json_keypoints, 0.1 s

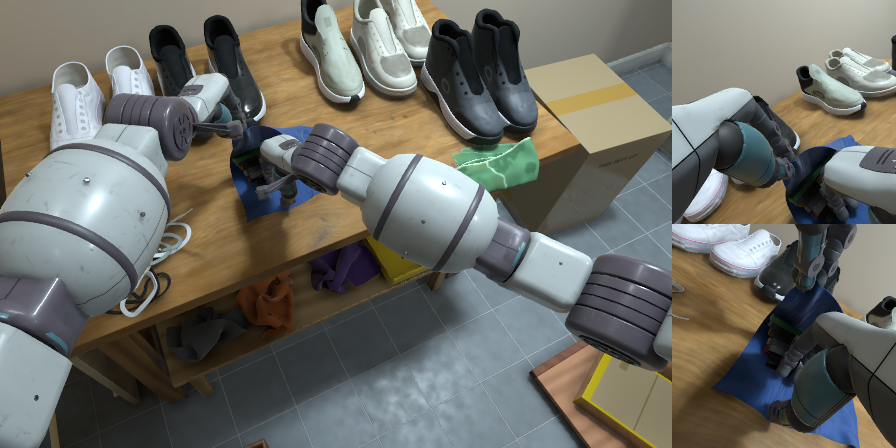R 859 67 784, 10 7 -99, 100 -1 10, 35, tips 21 30 153, 30 85 155, 6 86 154. L 925 116 907, 17 -31 -94, -90 35 -27, 0, tips 21 -52 154, 30 -67 156, 6 -60 154. Base. Camera 310 221 1495, 50 -25 -83, -43 -90 1
{"right": {"points": [847.2, 58.7, 902.8, 831.7, 67.4, 780.9, 886.4, 67.0, 786.4], "thumb": [21.3, 30.0, 153.4], "index": [29.7, 85.3, 154.7], "middle": [5.6, 85.6, 154.1]}, "left": {"points": [905.5, 152.5, 1019.4, 916.4, 119.3, 904.2, 934.4, 112.3, 909.6], "thumb": [21.4, -51.8, 153.5], "index": [29.8, -66.7, 155.6], "middle": [6.0, -60.3, 154.2]}, "base": [0.0, 0.0, 0.000]}

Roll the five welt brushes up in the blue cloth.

{"right": {"points": [846.8, 58.8, 898.5, 829.4, 67.2, 776.4, 888.1, 66.9, 782.3], "thumb": [20.4, 26.9, 153.5], "index": [29.8, 86.5, 155.0], "middle": [5.3, 86.2, 154.5]}, "left": {"points": [901.7, 152.4, 1019.3, 911.4, 118.3, 904.2, 929.2, 111.0, 909.6], "thumb": [22.5, -67.5, 147.4], "index": [29.1, -54.3, 150.9], "middle": [6.4, -55.6, 151.7]}}
